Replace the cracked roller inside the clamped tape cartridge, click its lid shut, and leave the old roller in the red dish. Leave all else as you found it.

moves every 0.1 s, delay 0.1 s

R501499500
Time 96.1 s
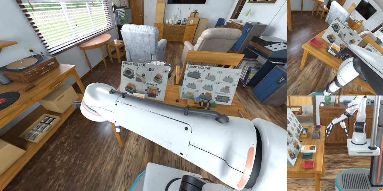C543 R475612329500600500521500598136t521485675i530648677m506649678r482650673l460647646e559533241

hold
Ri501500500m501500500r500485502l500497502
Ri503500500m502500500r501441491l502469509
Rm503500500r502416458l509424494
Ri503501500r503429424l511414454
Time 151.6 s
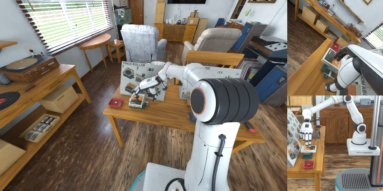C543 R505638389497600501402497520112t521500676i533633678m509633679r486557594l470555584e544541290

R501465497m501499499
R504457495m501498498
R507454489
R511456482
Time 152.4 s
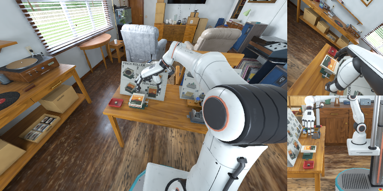C543 R510609382501600501402500521112t521500676i533633678m509633678r486557594l470555584e545536276

hold
hold
hold
hold
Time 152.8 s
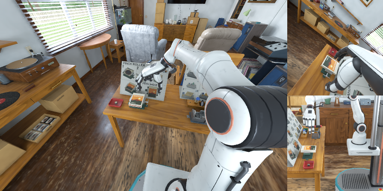C543 R511607380501600500402501521112t521500676i533633678m509633678r486557594l470555584e545536275

hold
hold
hold
hold
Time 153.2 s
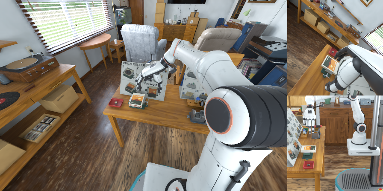C543 R511608380501600500402501521112t521500676i533633678m509633678r486557594l470555584e545536275

hold
hold
hold
hold
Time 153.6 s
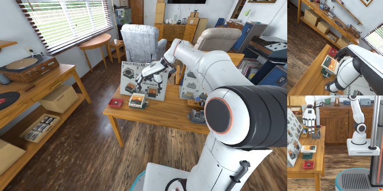C543 R511608380501600500402501521112t521500676i533633678m509633678r486557594l470555584e545536275

done
